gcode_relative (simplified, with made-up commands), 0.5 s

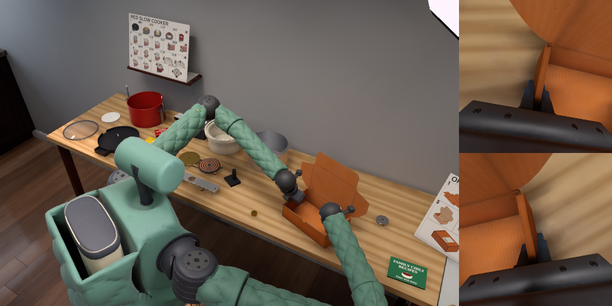R 750 -263 20, 43 2 -90, 6 -100 0, 9. L 734 -29 35, 46 3 -89, 7 -100 0, 9. Base. Camera -215 -872 1289, 45 65 -62, 81 -58 -2

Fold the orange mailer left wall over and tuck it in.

T1 G91 G1 X0.3 Y-0.1 Z-0.3 A0.0 B0.0 C0.0 S7.1
T2 G91 G1 X-0.1 Y0.5 Z-21.2 A-0.2 B-0.1 C-0.4 S7.1
